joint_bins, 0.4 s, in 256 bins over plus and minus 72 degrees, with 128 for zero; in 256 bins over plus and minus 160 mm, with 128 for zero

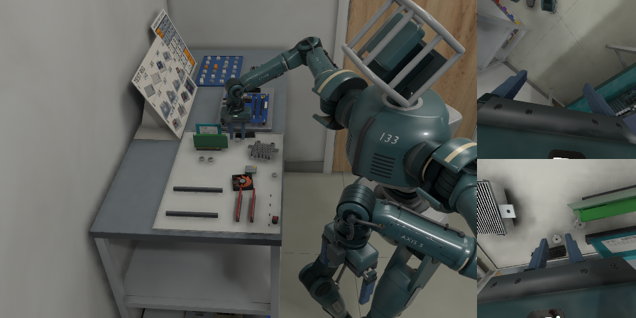R joints 84 116 -105 103 -92 70 -69, 198 -598 885, -1 0 -100, 83 -56 -1, 34. L joints 105 58 -84 109 104 -105 53, 413 262 1115, 0 0 -100, 0 100 0, 110. Torso joints 415. Base. Camera 880 701 1916, -37 -70 -62, -87 49 -4

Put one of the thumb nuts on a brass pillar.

127 127 125 128 127 124 129 78 128 128 128 128 128 128 128 255 128 128 128 128
